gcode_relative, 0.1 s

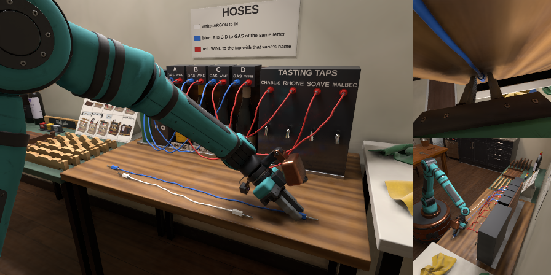R 723 -363 15, -5 -76 -64, 100 -6 0, 25. Camera 99 -403 427, 86 41 -32, 42 -91 -3

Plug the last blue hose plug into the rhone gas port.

G91 G1 X0.0 Y0.0 Z0.0 A0.0 B0.0 C0.0 S0.0
